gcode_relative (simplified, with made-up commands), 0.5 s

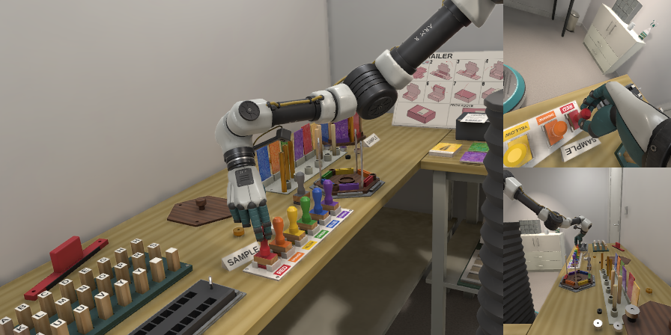R 442 -440 85, -9 6 -99, 61 79 -1, 15, tips 15 29 124, 23 59 125, 6 59 125, -10 43 56, -22 42 50. Base. Camera 1051 299 546, -60 -74 -32, -75 65 -10

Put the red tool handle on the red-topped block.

G91 G1 X0.0 Y-0.4 Z0.6 A-0.2 B-0.2 C-44.1 S0.2
M100 (thumb) 0.2 6.5 -3.1
M100 (index) -0.5 -3.1 -1.0
M100 (middle) 0.2 -2.1 -1.6
